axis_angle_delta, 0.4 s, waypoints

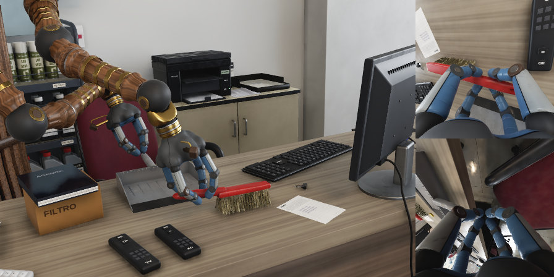R 458 188 56, 47 -9 -88, 6 100 -7, 14, tips 0 -17 179, 16 0 179, 0 16 179, -16 0 179. L 828 -160 68, 31 14 -94, 3 -99 -14, 27, tips 0 23 176, 23 2 177, -3 -23 177, -24 -1 177. Camera 1227 -1136 523, -34 90 -28, 94 34 -5

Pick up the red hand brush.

right position: 1.1 -1.2 0.0; gripper: 1.4; thumb: 0.0 0.0 0.0; index: 0.0 0.0 0.0; middle: 0.0 0.0 0.0; ring: 0.0 0.0 0.0
left position: 1.7 4.2 5.0; rotation: 0.10 0.05 -0.99 8.2; gripper: 1.2; thumb: -0.1 -1.2 -0.6; index: -2.1 -0.9 -1.2; middle: 0.8 2.1 -1.2; ring: 2.1 0.8 -1.2
